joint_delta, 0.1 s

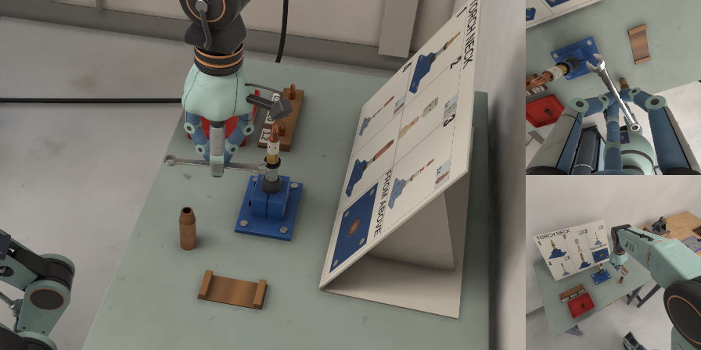R joints 20 18 90 1 62 128, 467 -184 156, 0 -5 -100, -85 -53 3, 4, tips 0 -6 146, 15 10 147, -6 3 145. Torso joints 224. Camera 526 -1018 907, 0 73 -68, 100 3 4

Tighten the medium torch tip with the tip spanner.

R546560427515520478504t500515491i475485484m520489485
